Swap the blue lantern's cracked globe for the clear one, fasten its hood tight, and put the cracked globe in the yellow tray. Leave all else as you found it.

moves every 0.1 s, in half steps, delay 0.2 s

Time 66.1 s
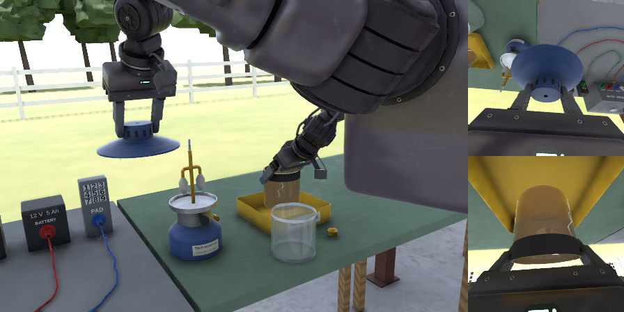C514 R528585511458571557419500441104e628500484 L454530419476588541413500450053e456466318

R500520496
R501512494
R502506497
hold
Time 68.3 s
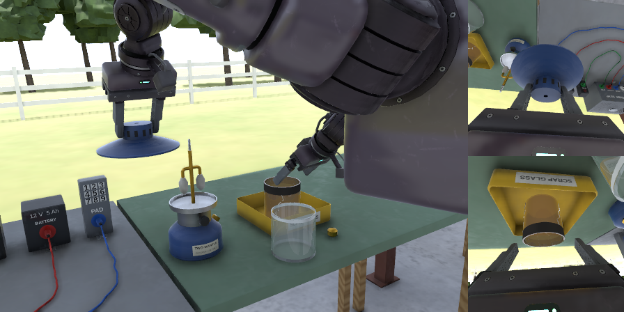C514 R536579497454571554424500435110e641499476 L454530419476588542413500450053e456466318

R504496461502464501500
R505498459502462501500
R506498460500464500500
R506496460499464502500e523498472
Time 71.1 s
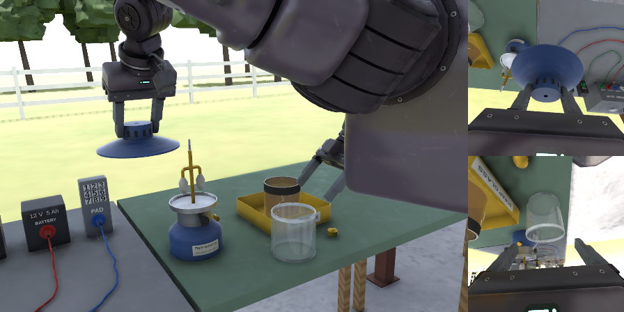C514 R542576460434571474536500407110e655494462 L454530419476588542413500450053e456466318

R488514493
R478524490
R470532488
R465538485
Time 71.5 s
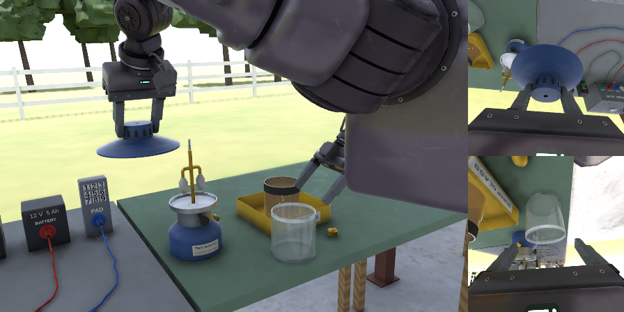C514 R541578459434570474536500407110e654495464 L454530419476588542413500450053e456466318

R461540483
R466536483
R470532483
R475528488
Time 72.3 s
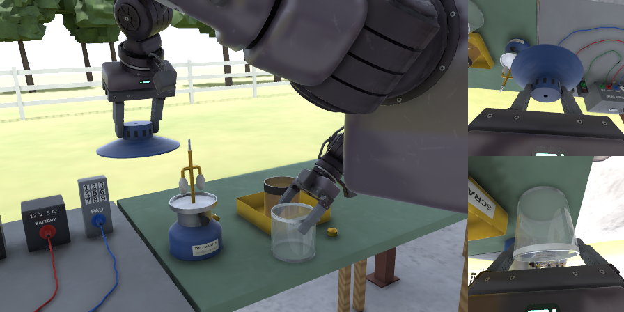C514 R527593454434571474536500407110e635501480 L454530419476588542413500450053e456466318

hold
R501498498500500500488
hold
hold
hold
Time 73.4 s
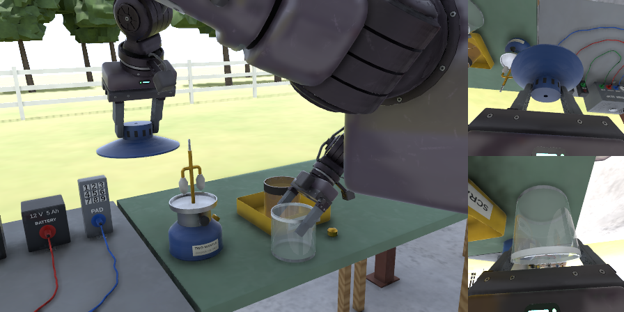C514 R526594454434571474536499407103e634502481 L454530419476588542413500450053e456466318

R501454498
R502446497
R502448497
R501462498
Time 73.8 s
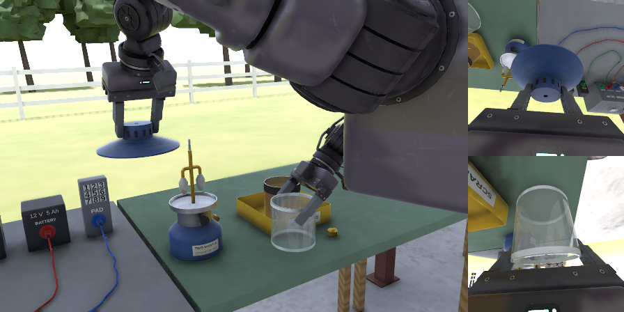C514 R526586454434571474536499407103e637500479 L454530419476588542413500450053e456466318

R501476498
R499488497
R499494497
hold
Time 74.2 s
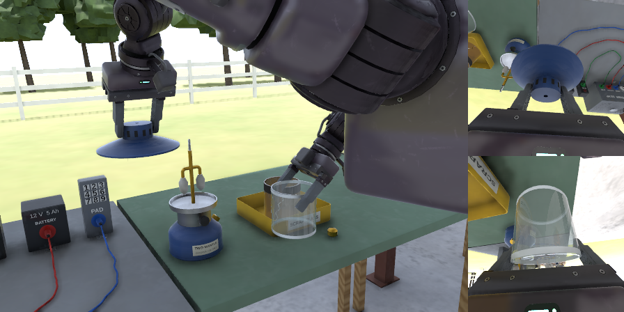C514 R526579454434571474536499407103e640498477 L454530419476588542413500450053e456466318

hold
R497488498500502500500
R488476500500504500500
R477458503502508501500
R467442507502512501500
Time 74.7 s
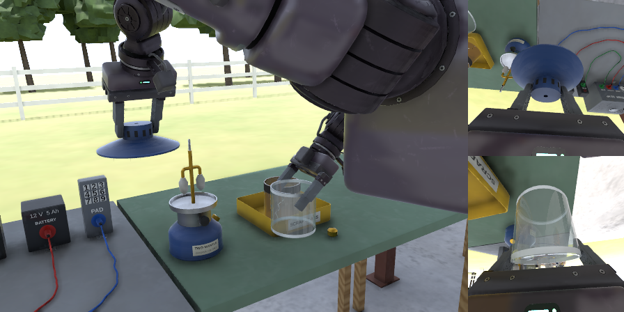C514 R525578454434571474536499407103e640498477 L454530419476588542413500450053e456466318

R458428506500516500500
R452418508500518500500
R450414507500516500500
R449412508502516501500e449480529 Le499502502
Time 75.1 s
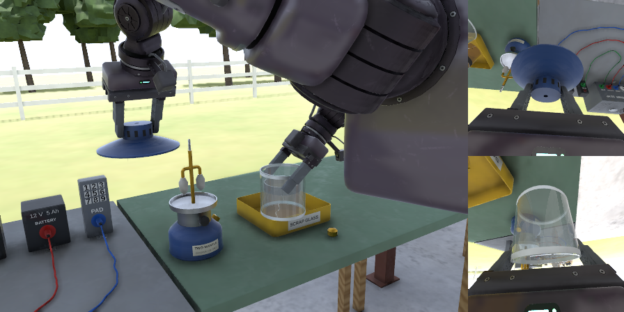C514 R520569455432571479529500404103e638498478 L454530419476588542413500450053e456466318

R449414508500518500500
R451414509500518500500
R451414509500518500500
R451412509501518503500
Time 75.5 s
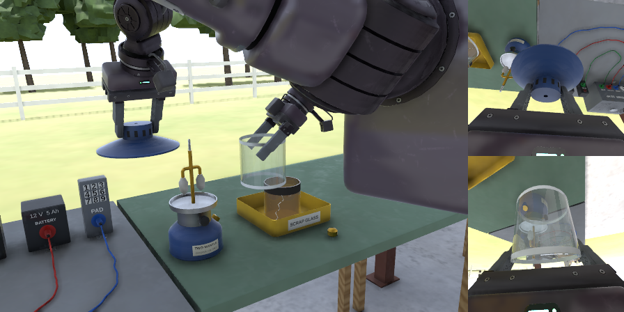C514 R507548458430571490514500401103e628494484 L454530419476588542413500450053e456466318

R450414507501518503500
R450416507500518500500
R447426509500520500500e421450506
R441442511500522500500e419452501
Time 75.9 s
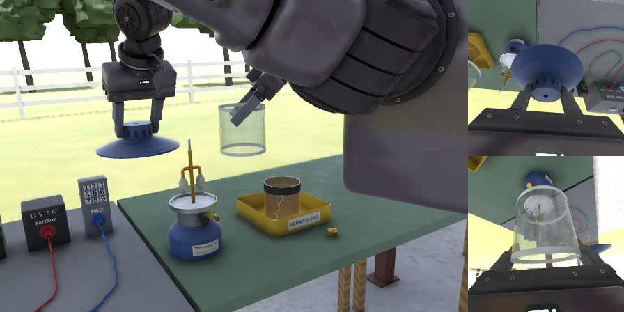C514 R498532460429570498502500400103e614487489 L454530419476588542413500450053e456466318

R433466513502526501500e411458496
R426486514502528501500e404470492
R426502514500526500500e407478487
R436514512500524500500e417486484
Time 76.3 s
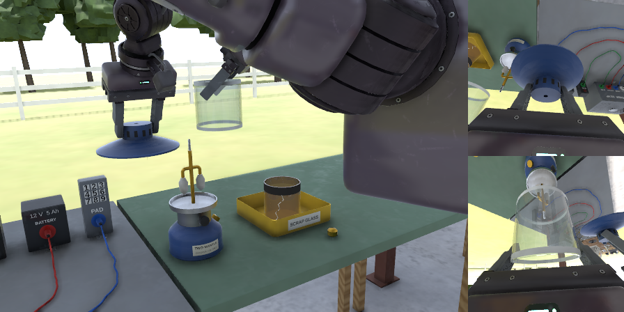C514 R485518463430571509486499401103e596476489 L454530419476588542413500450053e456466318

R456512510501518503500
R476506505502512501500
R492502502
hold
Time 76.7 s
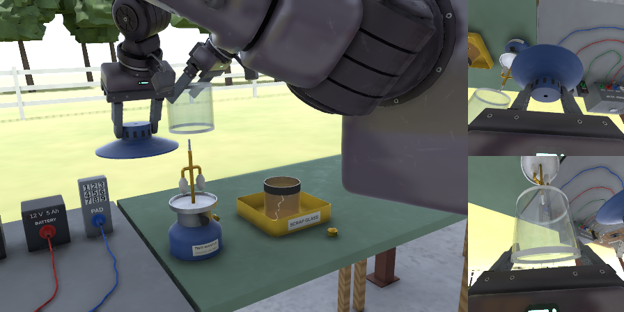C514 R468519466433570524467500406103e579473486 L453530419476588542413500450053e456466318

R504498500
hold
hold
hold
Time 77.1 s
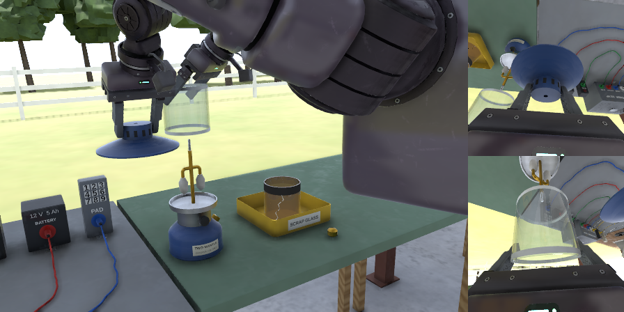C514 R467520467434570526464500407103e576472485 L454530419476588542413500450053e456466318

hold
R504496500
hold
hold
hold
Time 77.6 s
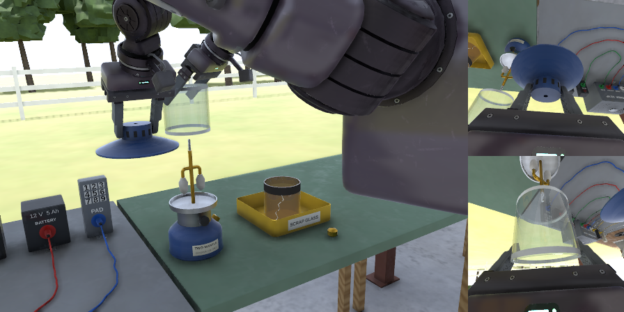C514 R467520467434571526464500407103e577472485 L454530419476588542413500450053e456466318

R504506497
R504520497
R504538497
R503552499
R505568498e498530508
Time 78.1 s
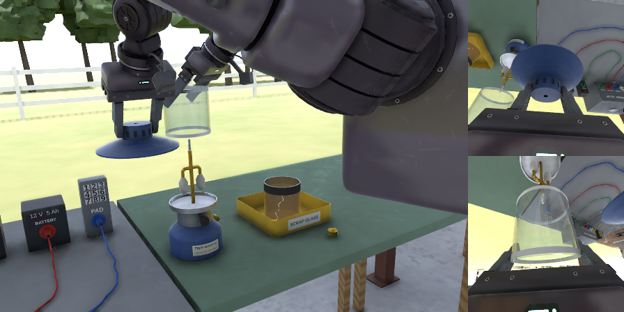C514 R467522467434571526464500407103e577473486 L454530419476588542413500450053e456466318

R505578498e498534508
R504580497e498538508
R504578497e494538506
R504574497e495536504
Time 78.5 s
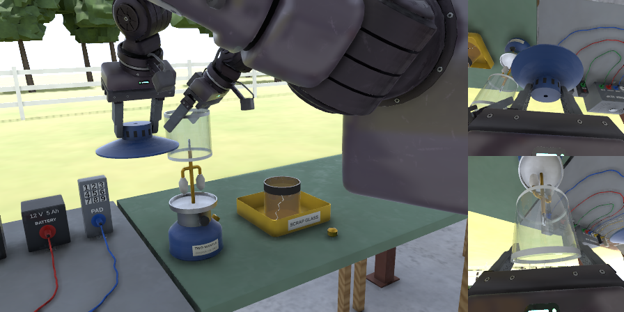C514 R467537467434570526464500407103e576480487 L454530419476588542413500450053e456466318

R504566497e492532502
R504552497e495528502
R504540497e496518500
R504530500
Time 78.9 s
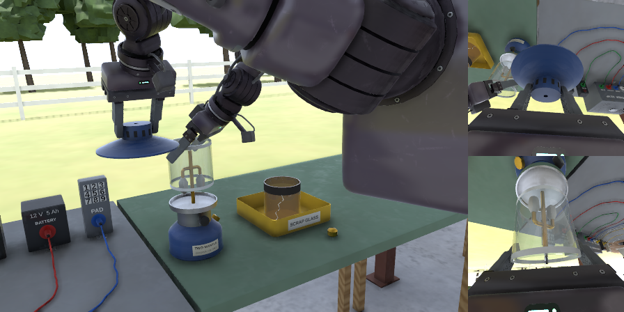C514 R467554467434570526464500407103e575487488 L454530419476588542413500450053e456466318

R503522499
R503516499
R504512497
R504508497
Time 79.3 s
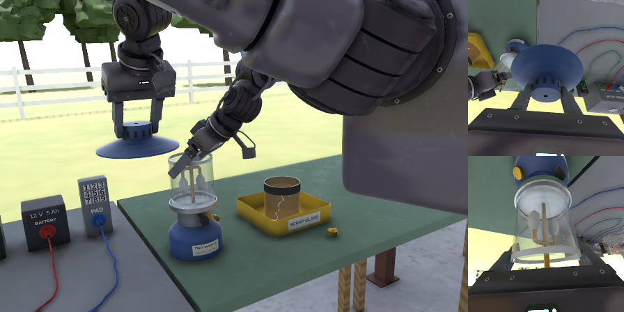C514 R467561467434571526464500407103e575491489 L454530419476588542413500450053e456466318

R501506498
hold
R503502499500500500500
hold
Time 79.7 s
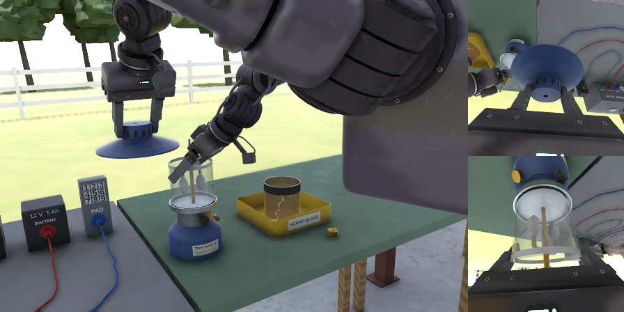C514 R467564467434570525464500407103e574492489 L454530419476588542413500450053e456466318

hold
R503502499500500500510
hold
hold
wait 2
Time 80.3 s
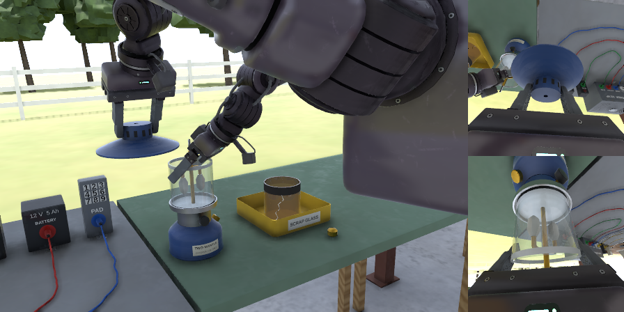C514 R467564467433570525464499407103e575492489 L454530419476588542413500450053e456466318

hold
R506494497
R512490495
R520480493 L505498503
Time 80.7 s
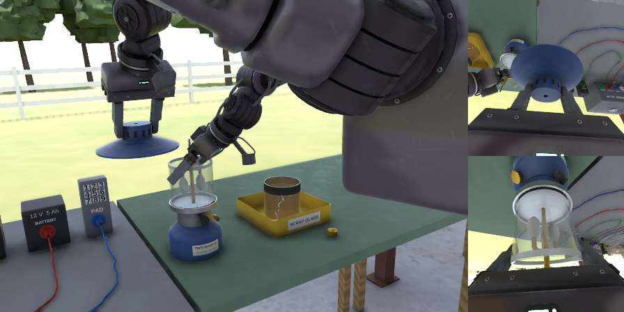C514 R467565467434570525464499407110e575493489 L454530419476588542413500450053e456466318

R529470489 L508498514
R536460486 L516496532500504500500
R543456485e523478504 L524496552500506500500
R547456485501498498460e526474503 L529498571500506500500
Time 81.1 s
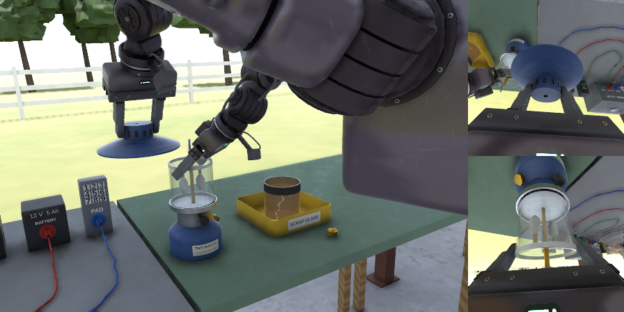C514 R470561465433570525464499407110e578491489 L454530420476588542413500450053e456466319

R551466487500494496460 L536496584501508503500
R553484491497488494460 L539496590502508501500e515486591
R553504495496482491500 L538496592502508501500e521488590
R556520499498476487500 L537496589500508500500e525494590
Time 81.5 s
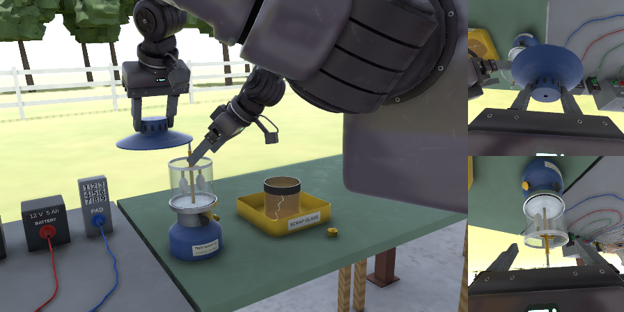C514 R479553462434571524465500406110e585486490 L459530432478588542411500454053e457463334

R557530500497470485460 L536498587500508500500e527500586
R558536503495468484466 L530508574502508501500e525506574
R558538503498468483500 L523518557502506501500
R558540503501470482500 L515532534502504501500
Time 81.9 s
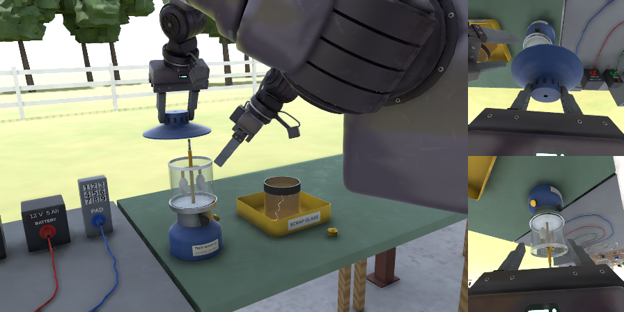C514 R491555462437576513480500402081e599488491 L467529453481588543409500459053e462461354

R557540500501470482500 L508544514
R558538503501468482500 L501548503
R559536505503468483500 L499546497
R561538506504468484500 L502538497
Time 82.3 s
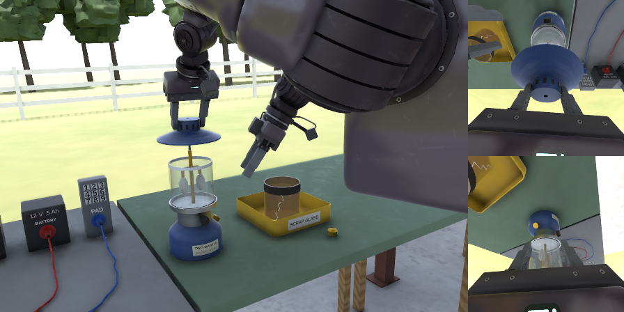C514 R505565464448585496507500400055e610491490 L472537465482588544407499463053e465464363

R561538506504470484500 L502526497
R561538506505470482500 L503520495e499510506
R561538506507468483500 L501518494e500506504
R560536508509468484500 L500518496e500508504
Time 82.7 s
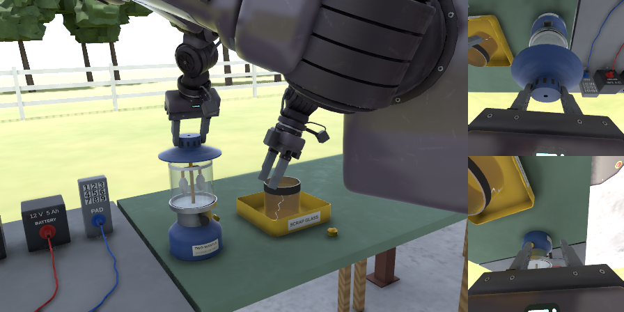C514 R518573465460591487531500405055e616493489 L471546465482588545407500463053e463469364

R560536508509468484500 L499516497e499512506
R559536510509470484500 L500510496e501508507
R559538510511470485500 L500504496
R559536510512468486500 L500502496
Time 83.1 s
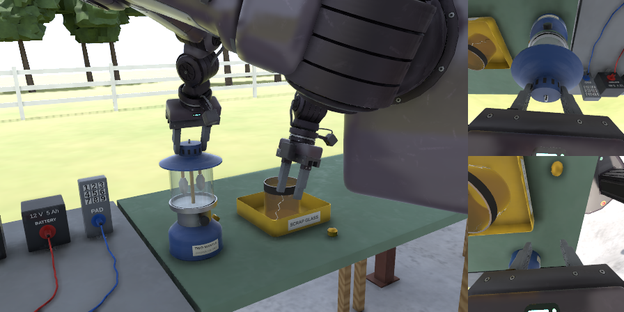C514 R531582468475596484553500415055e618494488 L472550465482588545407500463053e463471365

R559536510511468488500
R560536511513470489500e502500497
R560536511513470489500
R554532510513470489500
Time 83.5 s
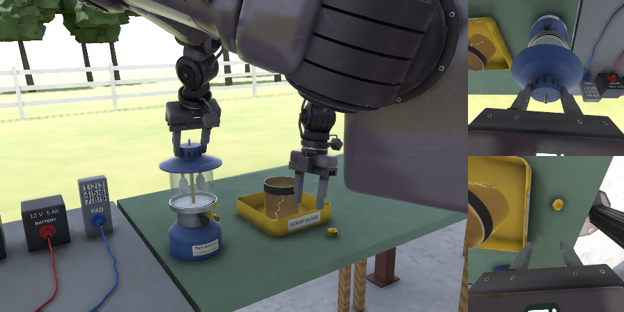C514 R544590470489599488572500430055e620495488 L471551465482588545407500463053e463471365

R547530510512474491500
R537522507510480494500
R525514505508486498500 L501500498500500500500
R513506501505492498500
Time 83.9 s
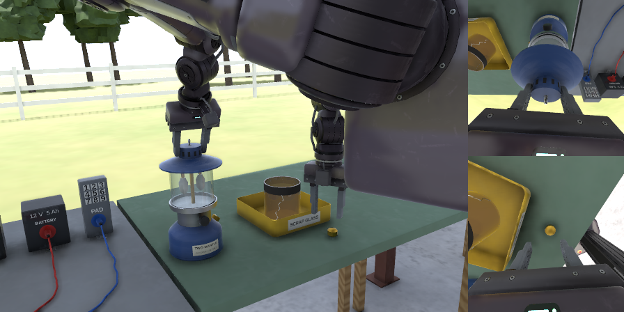C514 R556598473498600496585499448055e622496487 L471551465482588545407500463053e463471365

hold
hold
hold
hold
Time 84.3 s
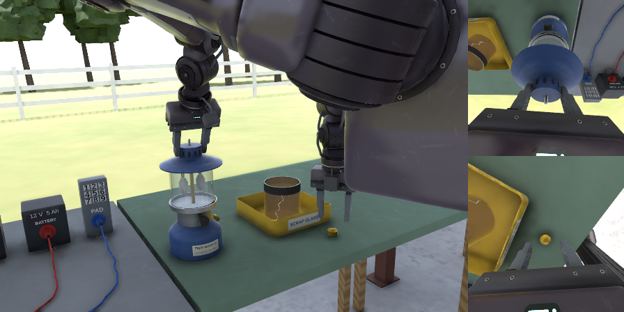C514 R560600474500600500589500454055e624496486 L472551465483588544407500463053e463471365

hold
R497498496
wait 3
R501504498500500500490
R501512498
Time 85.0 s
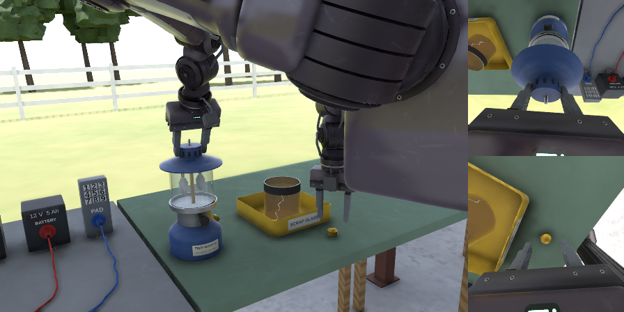C514 R559600474500600500589500453055e623496486 L472551465483588544407500463053e463471365

R500520496e491510504
R500526496e486514504
R499528497
R499526497
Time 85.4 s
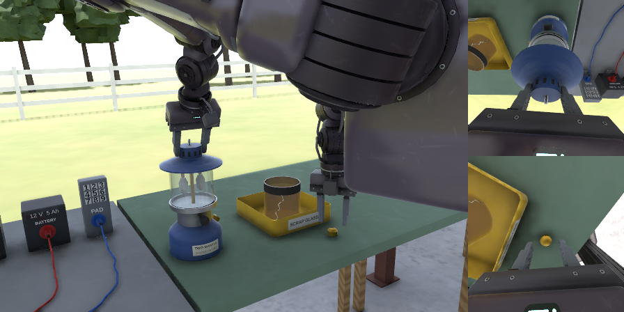C514 R559604474500600499589500453044e622497487 L472551465483588545407500463053e463471365

R502522497
R502518497
R501512498
R501506498
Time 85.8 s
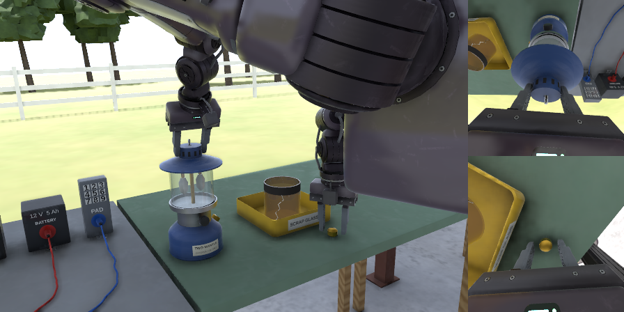C514 R559610474500600499589500453045e620499488 L472551465483588545407500463053e463471365

hold
hold
R499498497500500500468 L500500496500500500525
hold
hold
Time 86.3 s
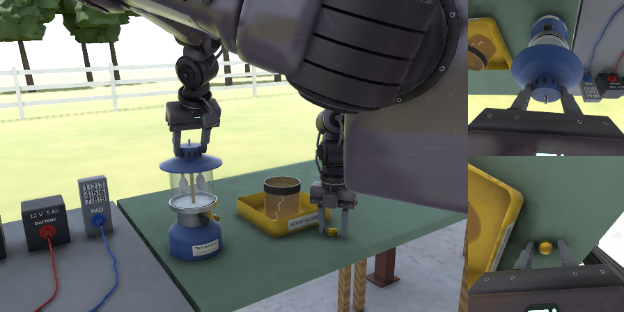C514 R559611474500600499589500453045e619500488 L472551465483588545407500463053e463471365

hold
hold
hold
hold
